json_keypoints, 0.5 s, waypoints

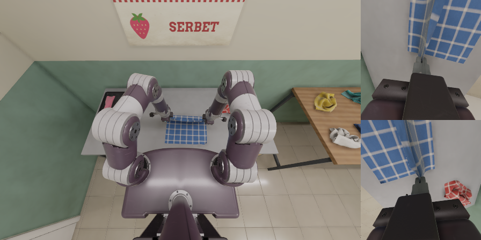R 422 -194 933, 26 0 -96, 96 -8 26, 2. L 442 91 934, 25 -6 -97, -96 7 -26, 3. Base. Head 0 62. Camera 7 0 1724, 47 0 -88, 0 -100 0
{"right": {"points": [390.3, -193.5, 1048.7, 411.4, -192.8, 930.1, 432.5, -194.6, 935.8]}, "left": {"points": [411.7, 98.3, 1049.5, 431.4, 91.5, 930.8, 453.1, 90.0, 936.6]}, "base": [0.0, 0.0, 0.000], "head": [0.001, 1.083]}

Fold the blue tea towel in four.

{"right": {"points": [345.8, -190.6, 1011.9, 375.1, -189.9, 895.1, 395.3, -191.6, 902.1]}, "left": {"points": [366.6, 104.6, 1012.8, 394.8, 95.1, 896.2, 413.8, 93.8, 902.6]}, "base": [0.1, 0.0, 0.000]}
